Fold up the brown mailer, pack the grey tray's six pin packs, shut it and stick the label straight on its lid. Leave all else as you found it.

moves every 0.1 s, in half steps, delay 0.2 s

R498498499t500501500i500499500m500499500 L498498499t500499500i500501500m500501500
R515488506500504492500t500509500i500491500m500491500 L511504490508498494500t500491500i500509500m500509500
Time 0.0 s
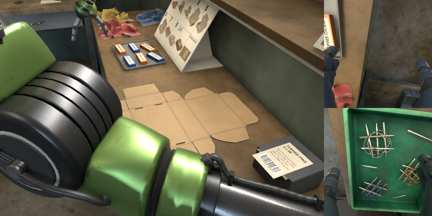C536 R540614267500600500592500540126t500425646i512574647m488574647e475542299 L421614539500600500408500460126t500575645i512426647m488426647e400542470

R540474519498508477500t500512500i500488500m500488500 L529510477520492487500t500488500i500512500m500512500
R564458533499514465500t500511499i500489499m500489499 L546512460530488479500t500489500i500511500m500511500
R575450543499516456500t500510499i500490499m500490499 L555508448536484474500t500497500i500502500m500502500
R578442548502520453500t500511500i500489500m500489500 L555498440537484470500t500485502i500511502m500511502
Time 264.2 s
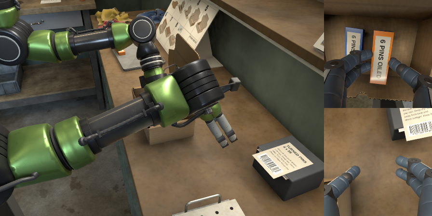C536 R536608374546586520528508404060t500461645i512537646m488538646e436570312 L499624415513599507526504403024t500525645i512484646m488484646e402570418

Lt500503500i500497500m500497500
Li500497500m500497500
hold
Li500494500m500494500
L498492499t500498500
L492458498
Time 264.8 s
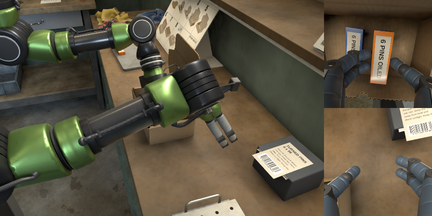C536 R536608374546586520528508404060t500461645i512537646m488538646e436570312 L499624415513599507526504403032t500529645i512480647m488480647e402570418

L487422503500496500500i500498500m500498500
L477414533500486500500
L468430572500472500500
L463458608500462500500
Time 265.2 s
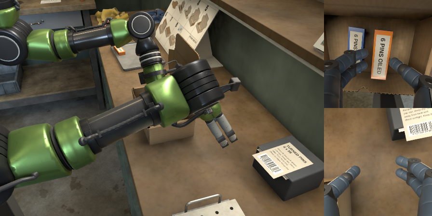C536 R536608374546586520528508404060t500461645i512537646m488538646e436570312 L499620415513599507526504403036t500528645i512475647m488475647e401570418

L462476628500454500500
L461488639500452500500
L460494642502450501500
L460498642502450501500
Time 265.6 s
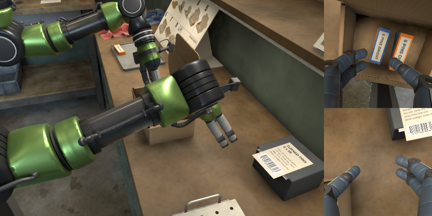C536 R535607374546586521528508404060t500461645i512537646m488538646e436570312 L494611429512599509542503409036t500527645i512474647m488474647e398570416

L458500642502448501500
L457502640502448501500
L453504637502448501500
L452506632502448501500
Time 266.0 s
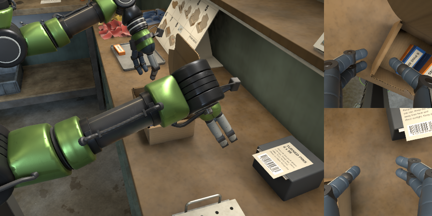C536 R536608374546586520528508404060t500461645i512537646m488538646e436570312 L488610451509599511565502424036t500527645i512474647m488474647e399570414

L451508630502448501500
L451508628504448501500
L451508628504448501500
L450508627502448501500
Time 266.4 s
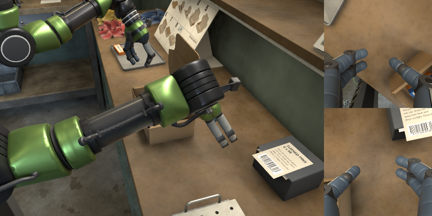C536 R536608374546586520528508404060t500461645i512537646m488538646e436570312 L481611472505599513583502445036t500527645i512474647m488474647e403570414

L451508630502448501500
L450508627502448501500
L451508628502448501500
L450508627502448501500
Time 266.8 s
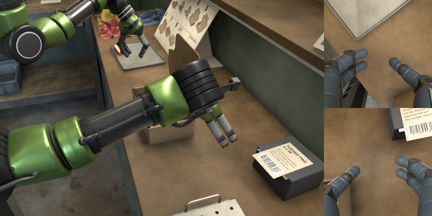C536 R536608374546586520528508404060t500461645i512537646m488538646e436570312 L473612492502599514595503470036t500527645i512474647m488474647e407570419

L450508627501448502500
L450508627502448501500
L451508628502448501500
L451508628502448501500
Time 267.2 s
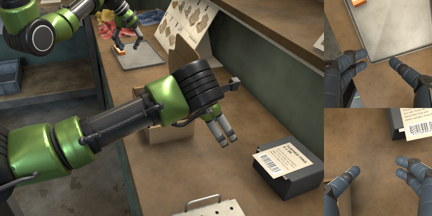C536 R536608374546586520528507404060t500461645i512537646m488538646e436570312 L465614512497599514600503498036t500527645i512474647m488474647e411569428

L451512628502450501500
L453526622502458501500
L458538611502468501500
L471534577502480501500
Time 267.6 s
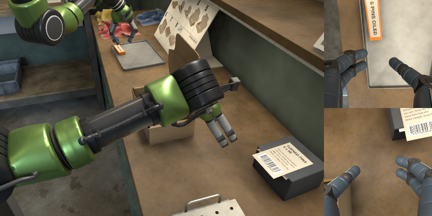C536 R536607374546586520528507404060t500461645i512537646m488538646e436570312 L458616533493599512596503526036t500527645i512474647m488474647e415567440

L482520543
hold
hold
hold
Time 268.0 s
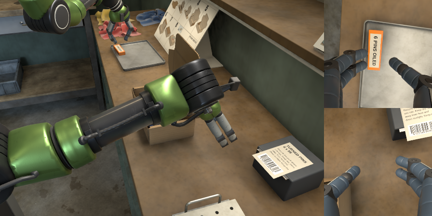C536 R535607374546586520528507404060t500461645i512537646m488538646e436570312 L452621547491599511592504540036t500527645i512474647m488474647e416564451

hold
hold
hold
L496520493500498500500
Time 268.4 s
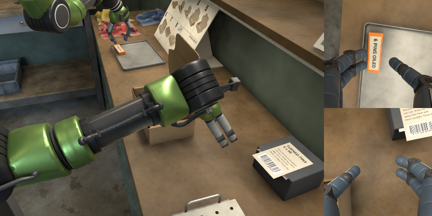C536 R535607374546586520528507404060t500461645i512537646m488538646e436570312 L452621548491599512592503540036t500527645i512474647m488474647e416564451

L490540489500496500500
L493550488
L497542495
L508528500
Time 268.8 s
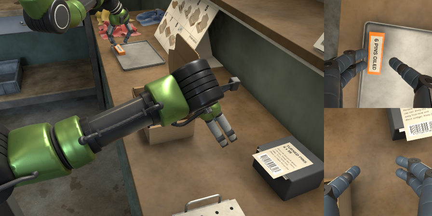C536 R536608374546586520528507404060t500461645i512537646m488538646e436570312 L451625547491599511591504541036t500527645i512474647m488474647e416564451

L514518504
L515516506
L514516504
hold
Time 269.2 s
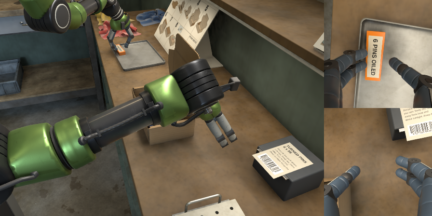C536 R535607374546586520528507404060t500461645i512537646m488538646e436570312 L453630547491599511591504542036t500527645i512474647m488473647e416563451

hold
Lm500503500
hold
L499508498m500504500
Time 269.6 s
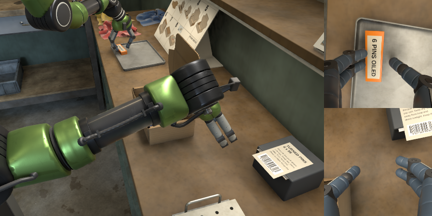C536 R535607374546586520528508404060t500461645i512537646m488538646e436570312 L454631548490599512591504542037t500527645i512474646m488472647e417563453

Li500500501m500504499
Lm500505499
L504504499
L508498502
L508486502m500505499
L502470501i500500501m500503499
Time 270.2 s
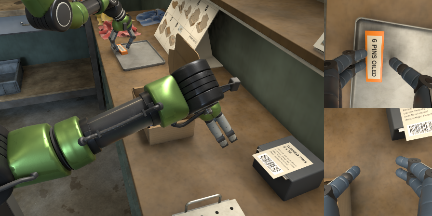C536 R535607374546586520528508404060t500461645i512537646m488538646e436570312 L454631548490599512591504542037t500527645i512474646m488473647e417563453

L493450496m500499500
L484442490
L486452490i500501500m500498501
hold
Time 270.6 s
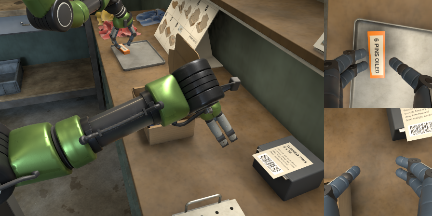C536 R536608374546586520528507404060t500461645i512537646m488538646e436570312 L455627549491599511591504542035t500527645i512473647m488476646e418563453

Lm500499500
L499496498
hold
Li500500499
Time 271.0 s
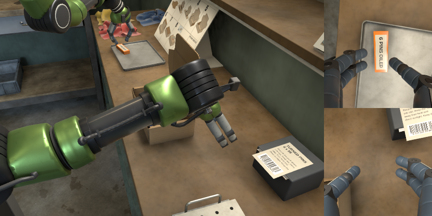C536 R535607374546586520528507404060t500461645i512537646m488538646e436570312 L453622548491599511591503542036t500527645i512474647m488475647e417563451

hold
hold
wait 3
L506518502500488500500
L511538505500478500500
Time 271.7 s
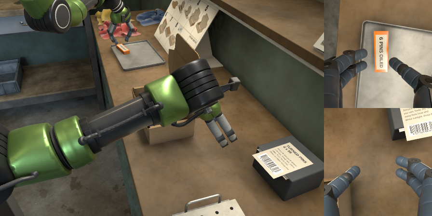C536 R535607374546586520528507404060t500461645i512537646m488538646e436570312 L453622548491599511591503542036t500527645i512474646m488474646e417563451

L511554505500478500500
L507554504
L502538501
hold
